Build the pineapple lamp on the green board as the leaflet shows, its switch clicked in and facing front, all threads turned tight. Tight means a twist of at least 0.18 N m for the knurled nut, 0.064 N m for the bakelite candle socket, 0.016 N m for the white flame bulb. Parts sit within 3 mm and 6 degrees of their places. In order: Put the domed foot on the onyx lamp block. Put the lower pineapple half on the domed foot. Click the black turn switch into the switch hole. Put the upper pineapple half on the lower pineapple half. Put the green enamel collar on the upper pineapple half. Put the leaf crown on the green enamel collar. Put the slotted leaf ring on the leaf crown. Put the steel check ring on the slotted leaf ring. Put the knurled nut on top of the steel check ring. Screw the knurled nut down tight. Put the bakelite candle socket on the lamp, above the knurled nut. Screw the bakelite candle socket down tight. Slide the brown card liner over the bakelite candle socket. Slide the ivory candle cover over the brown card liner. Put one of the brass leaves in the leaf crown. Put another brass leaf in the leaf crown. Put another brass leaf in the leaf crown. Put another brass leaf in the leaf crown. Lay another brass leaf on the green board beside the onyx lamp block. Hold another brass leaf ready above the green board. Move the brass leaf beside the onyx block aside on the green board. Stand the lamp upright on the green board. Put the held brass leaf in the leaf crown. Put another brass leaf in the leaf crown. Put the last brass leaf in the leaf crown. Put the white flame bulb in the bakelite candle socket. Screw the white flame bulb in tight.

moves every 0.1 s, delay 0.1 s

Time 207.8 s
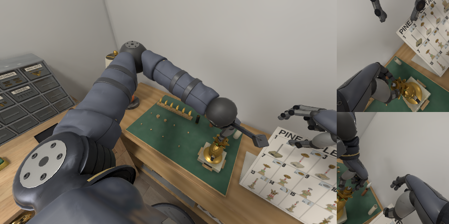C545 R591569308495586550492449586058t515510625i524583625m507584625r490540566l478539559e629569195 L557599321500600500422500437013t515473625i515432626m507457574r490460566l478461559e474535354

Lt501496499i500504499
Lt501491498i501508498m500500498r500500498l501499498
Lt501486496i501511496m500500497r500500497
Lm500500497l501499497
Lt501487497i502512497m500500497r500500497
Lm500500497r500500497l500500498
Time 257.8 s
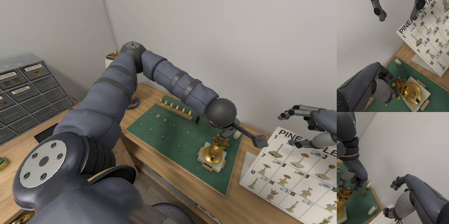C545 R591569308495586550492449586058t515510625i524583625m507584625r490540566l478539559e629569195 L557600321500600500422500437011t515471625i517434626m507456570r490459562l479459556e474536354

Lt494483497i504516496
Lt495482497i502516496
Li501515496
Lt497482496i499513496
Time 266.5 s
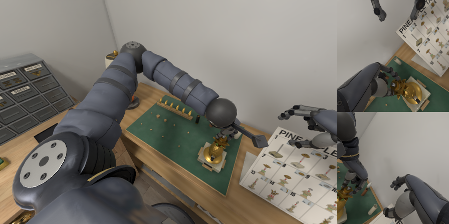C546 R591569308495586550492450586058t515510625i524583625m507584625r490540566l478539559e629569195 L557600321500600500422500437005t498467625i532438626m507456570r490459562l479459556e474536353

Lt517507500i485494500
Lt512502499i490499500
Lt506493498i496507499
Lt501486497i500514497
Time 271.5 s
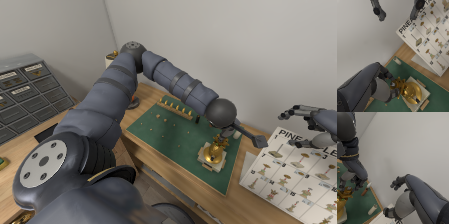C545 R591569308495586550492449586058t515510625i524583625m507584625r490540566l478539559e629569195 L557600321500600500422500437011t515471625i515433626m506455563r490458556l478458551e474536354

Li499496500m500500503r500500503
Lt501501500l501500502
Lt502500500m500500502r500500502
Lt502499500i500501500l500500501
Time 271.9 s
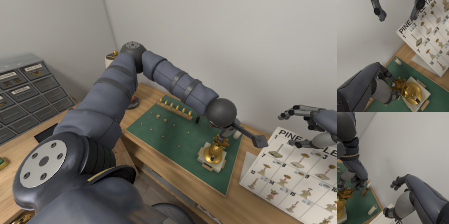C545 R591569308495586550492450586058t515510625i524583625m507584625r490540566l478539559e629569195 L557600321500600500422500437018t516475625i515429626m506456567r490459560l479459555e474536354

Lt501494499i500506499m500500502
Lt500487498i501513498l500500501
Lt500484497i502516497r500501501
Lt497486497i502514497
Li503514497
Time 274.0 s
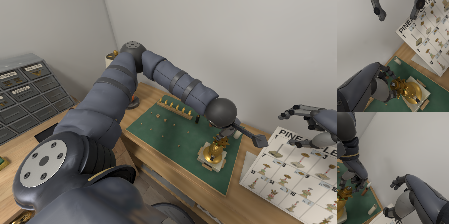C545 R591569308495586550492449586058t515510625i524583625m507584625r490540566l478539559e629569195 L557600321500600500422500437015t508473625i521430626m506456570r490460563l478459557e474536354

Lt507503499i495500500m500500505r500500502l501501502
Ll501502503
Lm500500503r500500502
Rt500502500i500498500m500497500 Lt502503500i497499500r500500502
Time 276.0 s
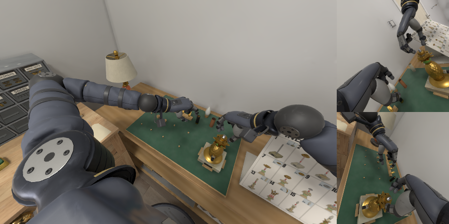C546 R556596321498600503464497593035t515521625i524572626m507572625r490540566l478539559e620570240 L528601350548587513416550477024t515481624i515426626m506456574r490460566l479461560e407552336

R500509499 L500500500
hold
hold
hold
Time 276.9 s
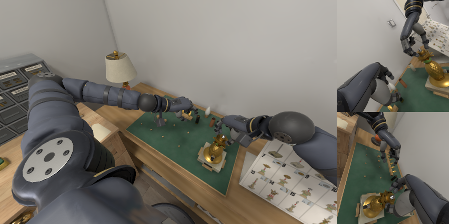C545 R556599321498600504464496593035t515521625i524572626m507572625r490540566l478539559e619573240 L527601350548587513416550477024t515481624i515426626m506456574r490460566l479461560e406552336

Rt500512500i500488500m500488500
Rt500505499i500497499m500497499
Rt501514496i499495498m499495497r500501498l500500499
R501500499500502500500t502525490i498489495m499489494r500500497l501500497
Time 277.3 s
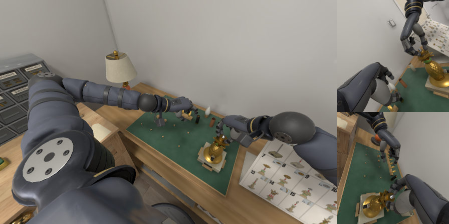C545 R557599321498600504464496593022t515528625i524565626m507566626r490540566l478539559e619573239 L527601350548587513416550477024t515481624i515426626m506456574r490460566l479461560e406552336

R501499500500508500500t503531488i498485495m499486494r500500497
R500499500500515500500t503529488r500500497l501501497
R500499501500519500500i497485495m499485494r500500497
R501499501500520500500r500500497l500500498
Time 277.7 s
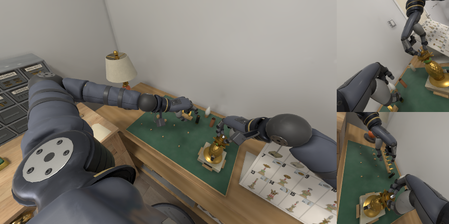C545 R557600321498600504478496597018t513531624i525563625m506566625r490540562l479540556e619574240 L527601350548587513416550477024t515481624i515426626m506456574r490460566l479461560e406552336

R501499500500520499500t506529488r500500497l500500498
R501499500500520499500
R502499501500520500500t510529488m500484493r500501497l500501498
R502499500500520500500e493497513
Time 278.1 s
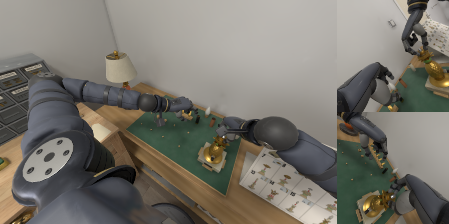C545 R556600321500600504507496600018t510531624i524563625m505566625r490540559l479540553e616574244 L527601350548587513416550477024t515481624i515426626m506456574r490460566l479461560e406552335

R502499500500520500500
R502499500500521500500t511529488r500501499l500501499
R502499500499521500500
R502499500499520499500
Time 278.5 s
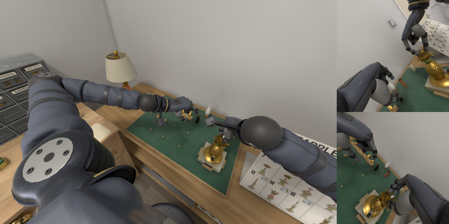C545 R556599321500600504536496593018t511531624i524563625m506566625r490541557l478541552e613574250 L527601350548587513416550477024t515481624i515426626m506456574r490460566l479461560e406552335

R501499500500520499500t512529488r499501499e489495516
R501499499500521500500e491485516
R502499499500521500500e493477516
R501499499499520500500e493473516
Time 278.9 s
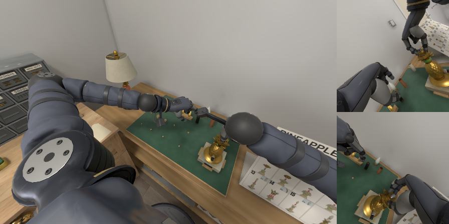C546 R556600321501600504561496579018t511531624i525563625m506566625r490542556l478542551e608572256 L527601350548587513416550477024t515481624i515426626m506456574r490460566l479461560e406552335

R501499499499520500500e490476516
R502499499499521500500t513529488i497486495e491476514
R501500498499520500500t507528488m500482492e489475514
R500500497499519500500t498521491m500481492e490476512
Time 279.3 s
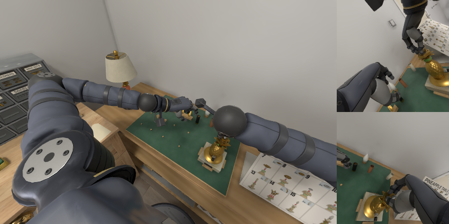C546 R557599321502600503582496558002t526543620i523556623m505564624r490542556l478542551e604561262 L527601350548587513416550477024t515481624i515426626m506456574r490460566l479461560e406552335

R500500497499512500500t492512494i499492497m500490496
Rt494512495i499490497m500495499
Rt494511495
Rt495509497
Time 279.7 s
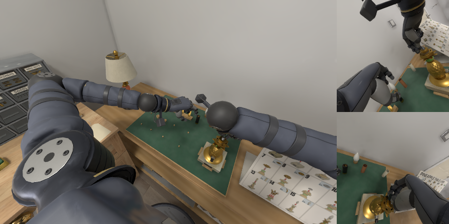C546 R557599321503600503589496545000t524550618i523558624m506554621r490542556l478542551e601555266 L527601350548587513416550477024t515481624i515426626m506456574r490460566l479461560e406552335

Rt494505499i498491497m500497500r500501499l500500499
Rt493500501i499493498m500500501
Rt493495502i499495499m500501501
R498501499t493493503i500496500m500502502e499496501
R499502500t493492504m500503502r500500501l501500501e499492501
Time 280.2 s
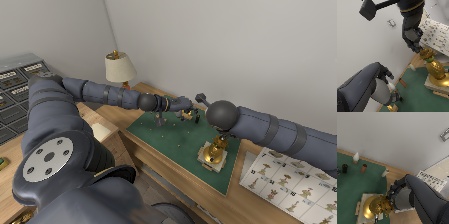C546 R557599321503600503589496545000t523549620i523559625m506554623r490543555l478542550e601555266 L527601350548587513416550477024t515481624i515426626m506456574r490460566l479461560e406552335

R500502500t492485505i501501500m500505502r500498507l501498506e502491499
R501502500t492483505e501491499
Rt491481504i500501500e500493500
Rt491482503r500500502l500500502
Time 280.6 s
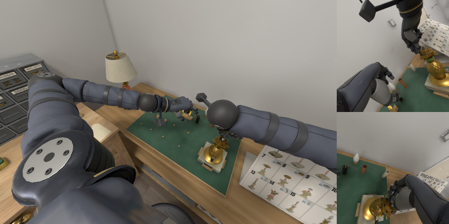C546 R558599322503600503589496545000t519544622i524559625m506559625r490541561l478540555e601551266 L527601350548587513416550477024t515481624i515426626m506456574r490460566l479461560e406552335

Rt492483502r500500502l500500502
R500500499500500500500t493486502r500500502
Rt494488502r500500502l500500502
Rl501500501
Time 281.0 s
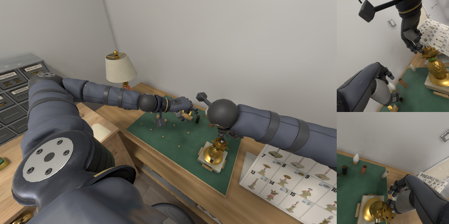C546 R558599323503600503589496545012t514532624i524559626m506559625r490541564l478540558e601550266 L527601350548587513416550477024t515481624i515426626m506456574r490460566l479461560e406552335

Rt496493501r500499501l501500501
Rt496494501r500499501
R499502498t497495501
R500502499t497496500e500497500
R500501500e501492499
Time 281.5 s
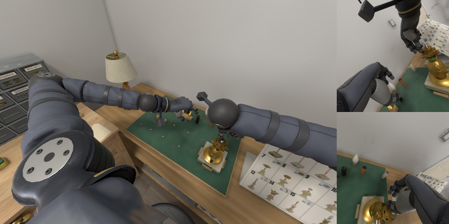C546 R558598323503600504589496545013t514531625i524559626m506559625r490540566l479539559e601550266 L527601350548587513416550477024t515481624i515426626m506456574r490460566l479461560e406552335

R501501501t497496500e501490499
R501501502e499490500
R501500502t497497501e499490500
R501500502t497498501e499491500
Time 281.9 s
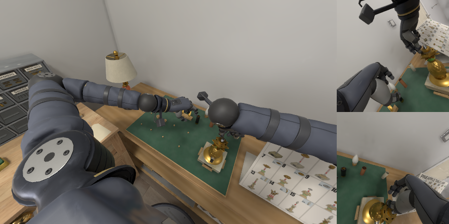C546 R559599324503600503589496545013t514532625i524559626m506559625r490540566l479539559e601546266 L527601350548587513416550477024t515481624i515426626m506456574r490460566l479461560e406552335

R501500502e499492500
R502500501t497497500e500492499
R502499501t497497500e500493499
R502499501t497497500e499496500
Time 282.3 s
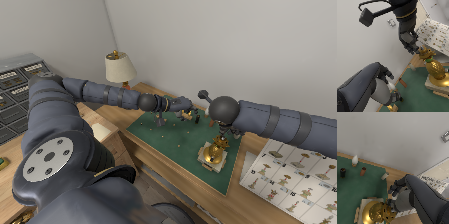C546 R560599326503600503589496545010t515534625i524559626m506559625r490540566l479539559e601543266 L527601350548587513416550477024t515481624i515426626m506456574r490460566l479461560e406552335

R501500501
R501500501
R501500501
R501500501
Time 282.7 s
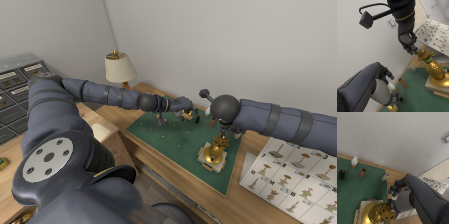C546 R561599327503600503589496545010t515535624i524559626m506559625r490540566l479539559e601542266 L527601350548587513416550477024t515481624i515426626m506456574r490460566l479461560e406552335

R501500501
R501500501
R501500501
R501499502t499500500
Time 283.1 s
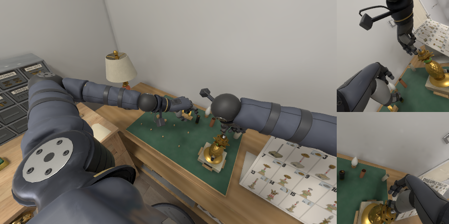C545 R562599328503600503589496545012t514532625i524559626m506559625r490540566l479539559e601542266 L527601350548587513416550477024t515481624i515426626m506456574r490460566l479461560e406552335

R502498502
R502497502t502502499
R502495503t502503499
R501492502t502502500
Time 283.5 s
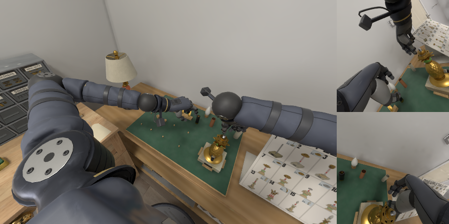C545 R563598329503600503589496545012t513532625i524559626m506559625r490540566l479539559e601542266 L527601350548587513416550477024t515481624i515426626m506456574r490460566l479461560e406552336

R501490501
R500488500
R499486498
R497487496e499485498
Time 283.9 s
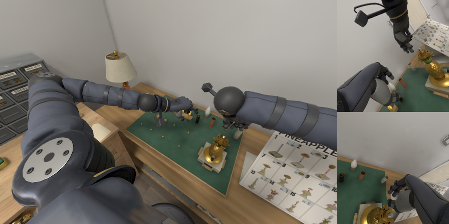C545 R563594330503600503589496545010t515534625i524559626m506559625r490540566l479539559e601540266 L527601350548587513416550477024t515481624i515426626m506456574r490460566l479461560e406552336

R497490495e498483498
R497493495e498486498
R498497497e499493499
hold
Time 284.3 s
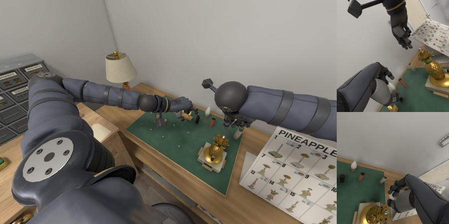C545 R562590328503600503589496545010t515534625i524559626m506559625r490540566l479539559e600534265 L527601350548587513416550477024t515481624i515426626m506456574r490460566l479461560e406552336

R500500500
hold
hold
R498499497500496500500t500495500i500505500m500505500 L502496504t500499500i500501500
R496498494500492500500t500486500i500514500m500514500 L504492509
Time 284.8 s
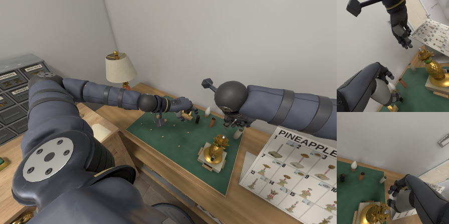C545 R561589328503600503589496545010t515534625i524559626m506559625r490540566l479539559e600533265 L527602350548587513416550477024t515481624i515426626m506456574r490460566l479461560e406552336

R496498493500485500500t500479500i500520500m500521500 L508485516
R495499493499477501500t500482500i500517500m500517500 L512479522t500499500
R495500492499471501500 L512479524
R495501491499468501500e521501477 L510482521
